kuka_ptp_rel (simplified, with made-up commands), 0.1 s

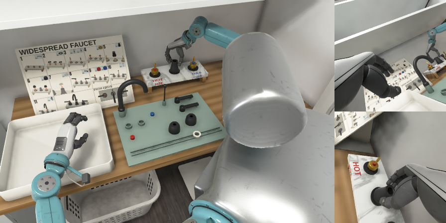R joints 90 68 -65 84 75 -69 15, 599 -453 118, -1 -1 -100, 100 1 -1, 37, tips 15 21 124, 22 73 125, 4 74 125. L joints 48 42 -34 98 126 -29 -57, 588 109 148, 35 -78 -52, -37 39 -84, 40, tips 15 -19 124, 21 -75 125, 4 -74 125. Torso joints 230. Base. Camera 81 375 709, 40 -60 -69, -82 -57 2

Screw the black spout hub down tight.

R: PTP_REL {A1 0.06, A2 -2.35, A3 1.70, A4 -6.78, A5 6.97, A6 -3.26, A7 -15.99}
R: GRIP(37.6)
L: PTP_REL {A1 -0.01, A2 -0.02, A3 0.04, A4 -0.05, A5 0.03, A6 -0.05, A7 -0.05}
L: GRIP(40.4)
